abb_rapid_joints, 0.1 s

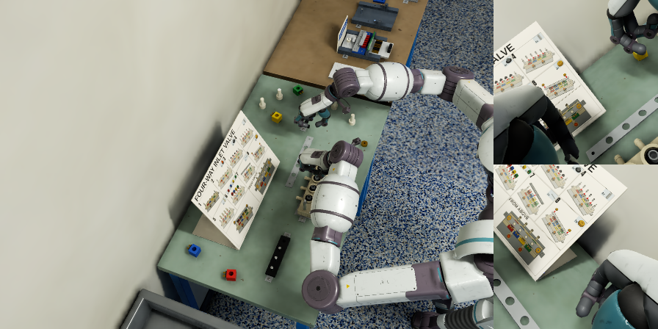R joints 65 55 -40 106 58 -71 16, 739 -299 133, 1 -1 -100, 93 36 0, 13, tips 24 35 133, 26 81 136, 8 55 93. L joints 83 23 -72 114 31 -94 70, 663 -89 133, 6 0 -100, -99 12 -6, 0, tips 24 -44 133, 28 -69 135, 9 -55 79. Torso joints 503. Base. Camera 334 975 1772, 28 -50 -82, -91 -40 -7
T_ROB_R: MoveAbsJ [64.7,55.1,-39.7,106.4,58.2,-70.5,16.2], vmax, fine, tool0;
T_ROB_R: g_MoveTo 12.8;
T_ROB_R: Set_thumb [23.7,34.8,133.2];
T_ROB_R: Set_index [25.7,81.4,135.8];
T_ROB_R: Set_middle [8.5,54.6,92.7];
T_ROB_L: MoveAbsJ [83.3,23.2,-71.6,114.1,30.8,-94.3,69.7], vmax, fine, tool0;
T_ROB_L: g_MoveTo 0.0;
T_ROB_L: Set_thumb [23.8,-43.8,132.6];
T_ROB_L: Set_index [27.6,-69.2,135.0];
T_ROB_L: Set_middle [8.9,-55.4,79.4];
Set_torso [502.9];
Set_base [0.0,0.0,0.0];

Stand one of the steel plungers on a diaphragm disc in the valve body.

T_ROB_R: MoveAbsJ [64.6,55.1,-39.7,106.4,58.2,-70.4,16.2], vmax, fine, tool0;
T_ROB_R: g_MoveTo 13.1;
T_ROB_R: Set_thumb [23.8,34.9,133.2];
T_ROB_R: Set_index [25.2,81.4,135.7];
T_ROB_R: Set_middle [8.4,54.7,92.1];
T_ROB_L: MoveAbsJ [83.1,16.8,-73.8,110.1,27.4,-96.3,72.8], vmax, fine, tool0;
T_ROB_L: Set_thumb [24.5,-48.7,130.6];
T_ROB_L: Set_index [28.4,-64.5,132.8];
T_ROB_L: Set_middle [8.9,-55.4,79.3];
